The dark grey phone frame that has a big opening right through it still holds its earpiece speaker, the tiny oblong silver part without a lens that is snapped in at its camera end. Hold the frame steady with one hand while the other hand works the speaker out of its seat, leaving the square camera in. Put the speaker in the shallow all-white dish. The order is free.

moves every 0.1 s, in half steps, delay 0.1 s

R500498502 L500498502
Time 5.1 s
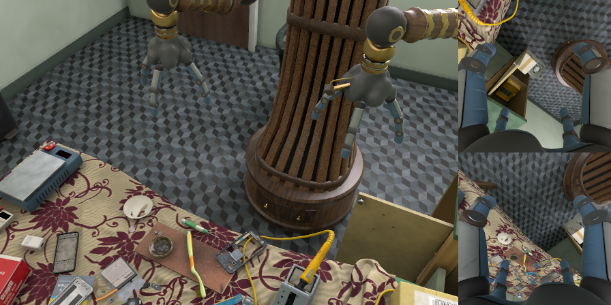C544 R456668489500600500589500455195t500390679i609500679m500609679r391500679e512627573 L581667444500600500411500545196t500610679i610500679m500390679r390500679e678602482

Li503500499r497500499
Li513500495r487500495
Li523500489r477500489
Li525500486r475500486
Li523500484r477500484
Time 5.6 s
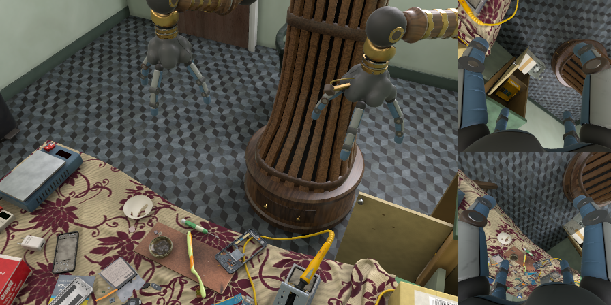C544 R456668489500600500589500455195t500390679i609500679m500609679r391500679e512627573 L581667444500600500411500545196t500610679i626500672m500390679r374500672e678602482

Li515500488r485500488
Li510500492r490500492
hold
hold
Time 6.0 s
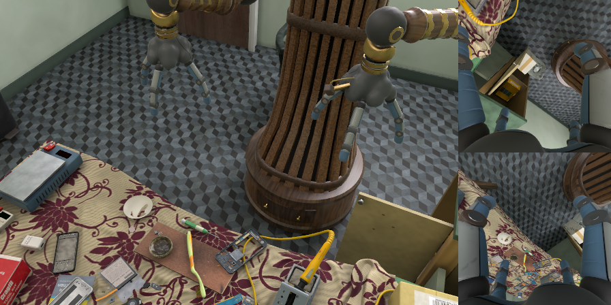C544 R456668489500600500589500455195t500390679i609500679m500609679r391500679e512627573 L581667444500600500411500545196t500610679i645500658m500390679r355500658e678602482

Ri503500499r497500499
Ri513500494r487500494
Ri523500489r477500489
Ri526500486r474500486
Ri522500486r478500486
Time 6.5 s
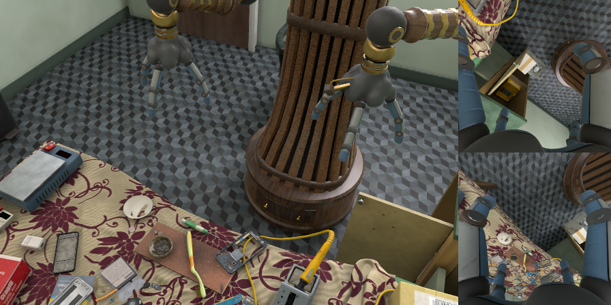C544 R456668489500600500589500455195t500390679i625500672m500609679r375500672e512627573 L581667444500600500411500545196t500610679i646500657m500390679r354500657e678602482

Ri516500488r484500488
hold
hold
hold
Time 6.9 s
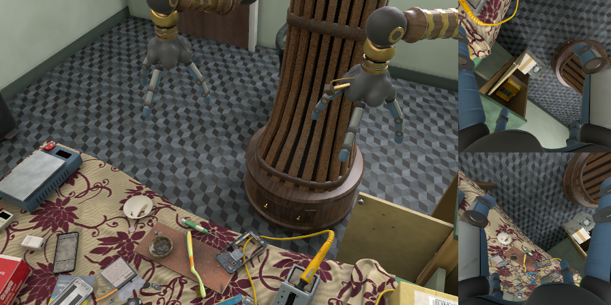C544 R456668489500600500589500455195t500390679i645500659m500609679r355500659e512627573 L581667444500600500411500545196t500610679i646500657m500390679r354500657e678602482

hold
Re490498503
hold
Re485500504
hold
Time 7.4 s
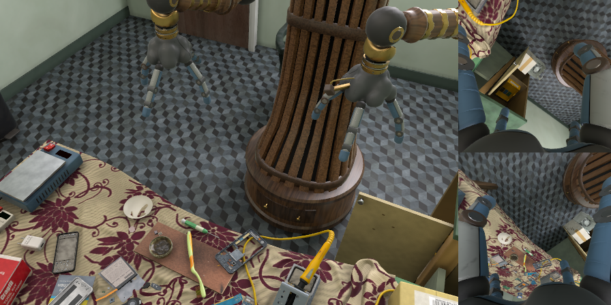C544 R456668489500600500589500455195t500390679i645500658m500609679r355500658e511627573 L581667444500600500411500545196t500610679i646500657m500390679r354500657e678601482

Re483498506
hold
Re483498506
hold
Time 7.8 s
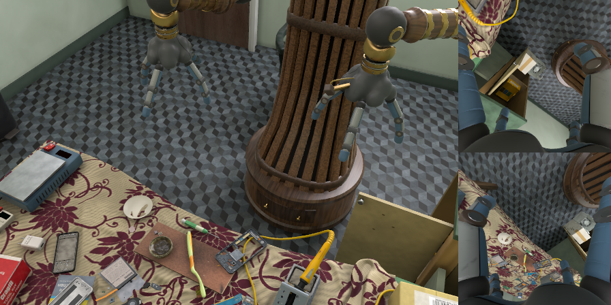C544 R456668489500600500589500455195t500390679i645500658m500609679r355500658e508627575 L581667444500600500411500545196t500610679i646500657m500390679r354500657e678601482

Re481498506
hold
Re479496507
hold
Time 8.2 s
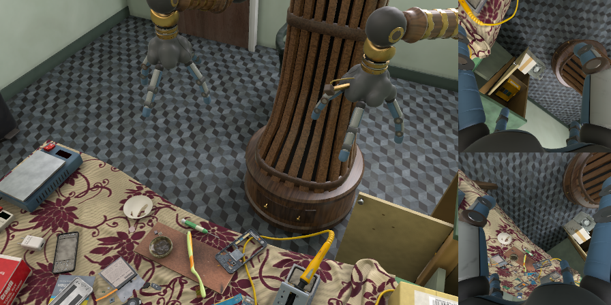C544 R456668489500600500589500455195t500390679i645500658m500609679r355500658e505626577 L581667444500600500411500545196t500610679i646500657m500390679r354500657e678602482

Re479496507
Re477496507
Re477496507
Re479496507
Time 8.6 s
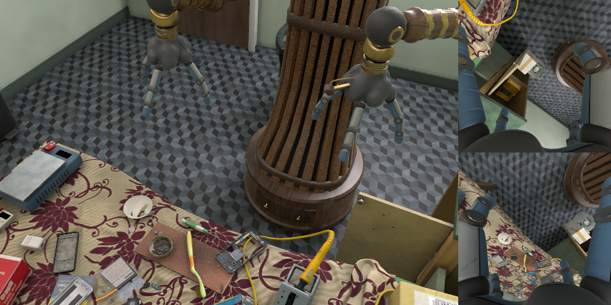C544 R456668489500600500589500455195t500390679i645500658m500609679r355500658e501626579 L581667444500600500411500545196t500610679i646500657m500390679r354500657e678601482

Re477496507
Re475494507
Re475494507
Re473494509
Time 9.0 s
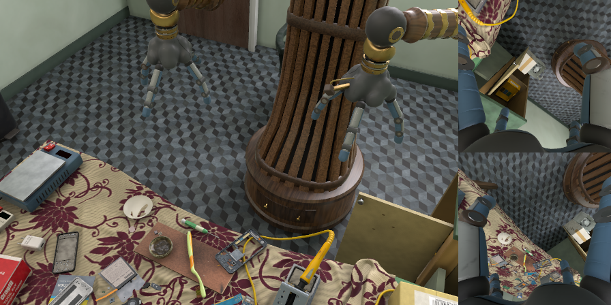C544 R456668489500600500589500455195t500390679i645500658m500609679r355500658e497625581 L581667444500600500411500545196t500610679i646500657m500390679r354500657e678602482

Re471492508
Re468490510
Re468490510
Re466490510
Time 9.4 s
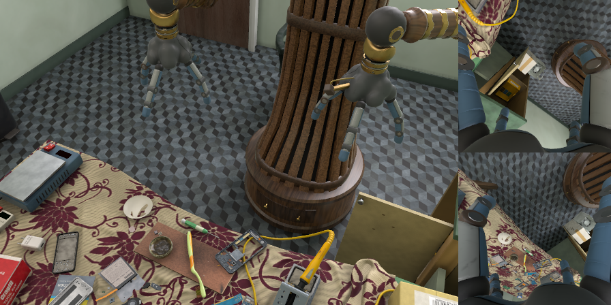C544 R456668489500600500589500455195t500390679i645500658m500609679r355500658e492624584 L581667444500600500411500545196t500610679i646500657m500390679r354500657e678601482

Re464488509
Re462486509
Re460484511
Re458484511
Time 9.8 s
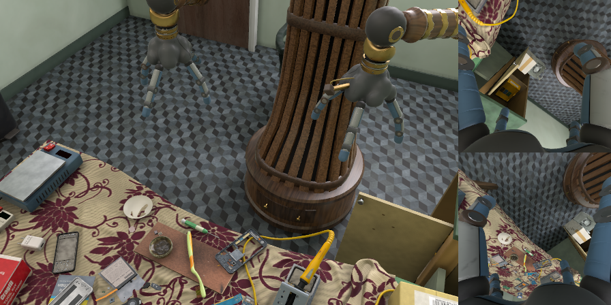C544 R456668489500600500589500455195t500390679i645500658m500609679r355500658e486622586 L581667444500600500411500545196t500610679i646500657m500390679r354500657e678601482

Re456482510
Re454480510
Re455476508
Re455474508
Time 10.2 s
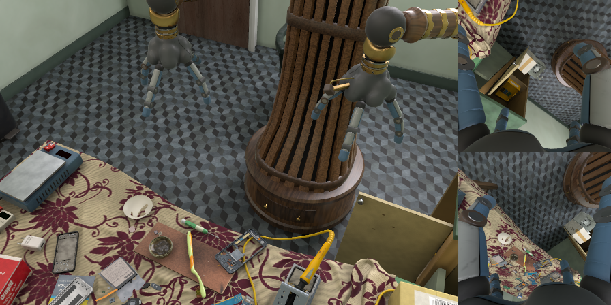C544 R456668489499600500589501455195t500390679i645500658m500609679r355500658e477618589 L581667444500600500411500545196t500610679i646500657m500390679r354500657e678602482

Re453474508
Re453472506
Re453470504
Re451466504
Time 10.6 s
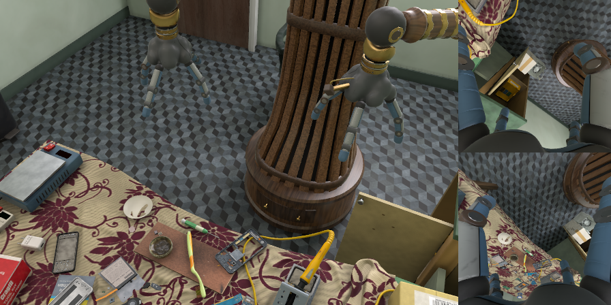C544 R456668489499600500589501455195t500390679i645500658m500609679r355500658e467613592 L581667444500600500411500545196t500610679i646500657m500390679r354500657e678602482

Re451466502
Re454464500
Re454462498
Re454458498
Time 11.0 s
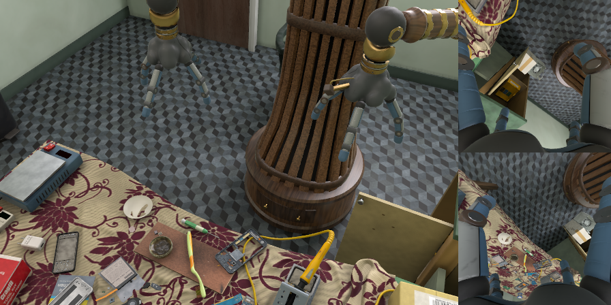C544 R456668489499600500589501455195t500390679i645500658m500609679r355500658e457606593 L581667444500600500411500545196t500610679i646500657m500390679r354500657e678602482

Re454458496
Re456456494
Re457456490
Re459454489
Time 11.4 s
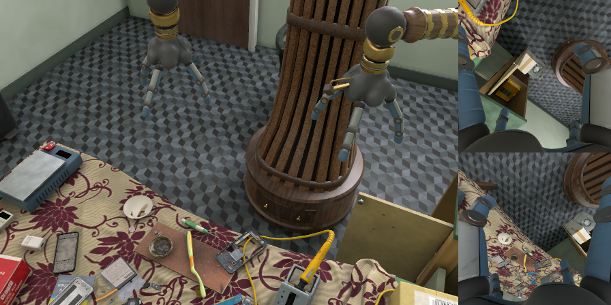C544 R456668489500600500589501455195t500390679i645500658m500609679r355500658e447597593 L581667444500600500411500545196t500610679i646500657m500390679r354500657e678602482

Re461452489
R500496500t500505500m500495500e470458486 L500498500498500502500t500495500m500505500
R501492494500504498500t500511500m500490500e484478482 L494496499496502503500t500489500m500511500
R502484486501508496500t500512500m500489500 L487490494491506509500t500488500m500512500
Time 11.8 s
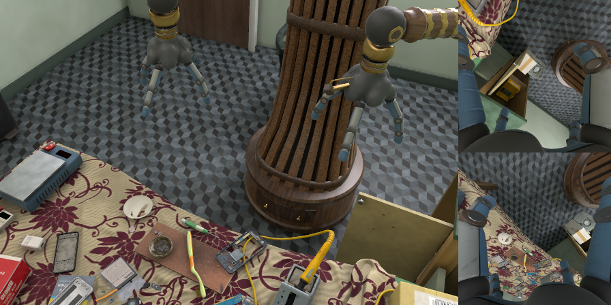C544 R456668489500600500589500455195t500391679i645500658m500608679r355500658e439587592 L580667443500600500411500545196t500609679i646500657m500391679r354500657e678601482

R503474474503514494500t500510500m500489500 L477484487486510514500t500490500m500511500
R501466464505518493500t500507500m500489500 L470482482482512518500t500494500m500511500
R502460456505522491500t500505500m500489500 L466482481477512521500t500495500m500511500
R502454450505524491500t500505500m500489500 L464480479477512523500t500495500m500511500e519500512
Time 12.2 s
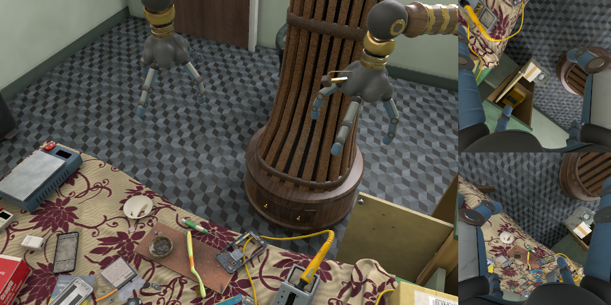C544 R456663483504600502584498446169t500405679i645500658m500594679r355500658e439585585 L575664440490599490414496551170t500595679i646500657m500406679r354500657e680602484

R502452450505526493500t500506500m500489500 L462478479477514523500t500494500m500511500e517498510
R500454450505526493500t500507500m500489500 L463478477477514523500t500493500m500511500e514500514
R500454450505524491500t500508500m500489500 L462478479475514523500t500492500m500511500e514504518
R500454450505524491500t500508500m500489500 L462478479475514523500t500492500m500512500e514506520
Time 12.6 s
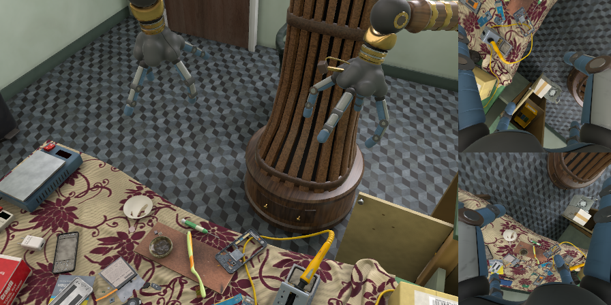C544 R456653472511599505572495431149t500412679i645500658m500581679r355500658e439582573 L566660435472593476421492560149t500588679i646500657m500419679r354500657e684602487

R500454450503526490500t500508500m500489500 L462480481477514523500t500492500m500512500e512506520
R500452452503526492500t500508500m500488500 L462480479477514523500t500492500m500512500e510506519
R500452452505524493500t500508500m500488500 L462480479477514523500t500492500m500512500e508506517
R500454450505524491500t500508500m500488500 L463480477475512523500t500492500m500512500e506508517
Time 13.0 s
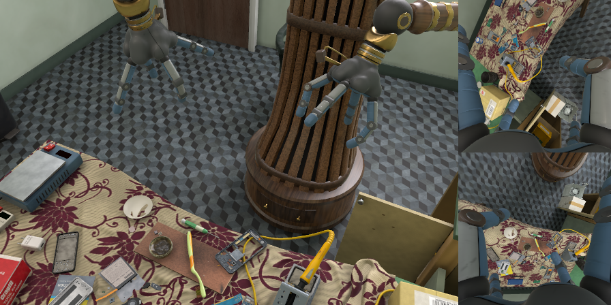C544 R456643460520598506556494418126t500422679i645500658m500568679r355500658e440577561 L556655429454581464429491570126t500578679i646500657m500433679r354500657e687603491

R500454450505526491500t500509500m500488500 L463482477475510525500t500491500m500511500
R500454452505526491500t500511500m500487500 L461480477475508525500t500489500m500506500
R500454452503526490500t500512500m500487498 L460478479475504525500t500488500m500504500
R500454452503526492500t500512500m500487493 L458480478475500525500t500488500
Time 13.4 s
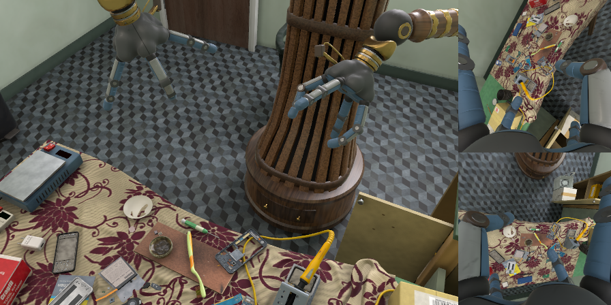C544 R456633449528596507539495408101t500433679i645500658m500554679r355500658e442571549 L547650423438564455436493577102t500567679i646500657m500445679r354500657e687606496

R502454452505524493500t500513500m500488489 L457480476475498525500t500497499m500505499
R500454452505524493500t500513500m500489487 L457480476475498525500t500488497i495500504m500519495r505500504
R500454452505526491500t500513495m500488490e517458448 L457480476473498525500t500496500i500500499m500499500r500500499
R502456456503524492500t500513489m500489494e514458451 L457482476475498525500t500490498i498500502m500509497r502500502
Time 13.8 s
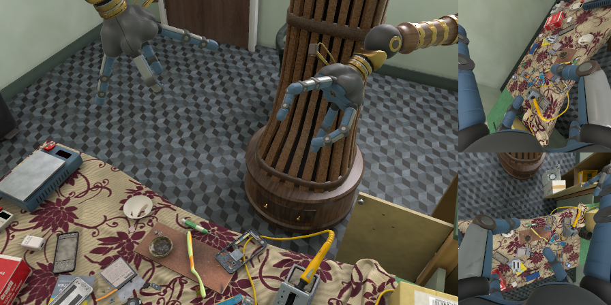C544 R456623437536593504520497402069t500449679i645500658m500538669r355500658e445564538 L537645417429543445437496578086t500557678i645500658m500452678r355500658e680614506

R501462462503520494500t500511487m500489497 L460482479477498523500t500501501i503500498m500490502r497500498
R500470470503516494500t500511488m500489499 L468484484480498518500
R503480480501512496500t500511493m500488499 L479490489486498512500
R501486490t500508497m500488500 L489494494491498509500
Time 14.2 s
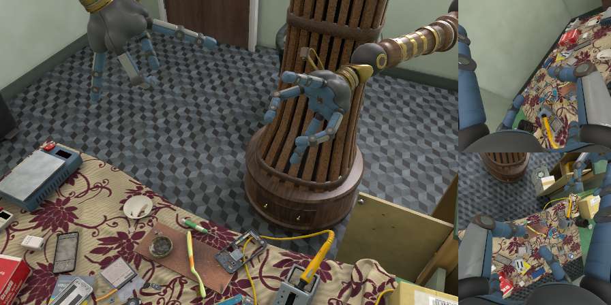C544 R456615428542591502504500400041t500465666i645500658m500525663r355500658e448557530 L528640412424521439437500578081t500551678i646500658m500451678r354500658e668622515

R502494498500502500500t500506500m500495500
Rt500504500m500495500
Rt500504500
Rt500505500
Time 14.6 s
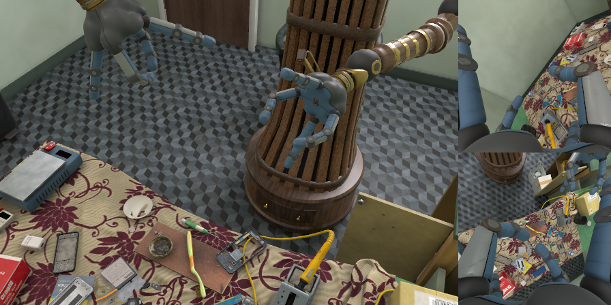C544 R456613426542591500501500400022t500474663i645500658m500516663r355500658e449555529 L526639411424515437437500577085t500552678i646500658m500448679r354500658e664624518

Rt500510500
Rt500502499m500497498
R503496506t500507494i496500503m500488491r504500503 L503498504
Rt500504500i501500499m500501500r499500499
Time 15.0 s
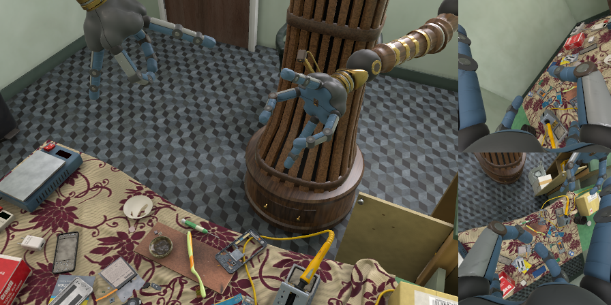C544 R456613426542591500501500400012t500482663i645500658m500513663r355500658e449556529 L526639411424515437436500577085t500552678i646500658m500448679r354500658e664624518

Rt500505498i499500501m500496497r501500501
R504498502t500509495i495500504m500490492r505500504
Rt500501501i501500499m500504503r499500499 L502498502
Rt500501500i499500500m500500501r501500500
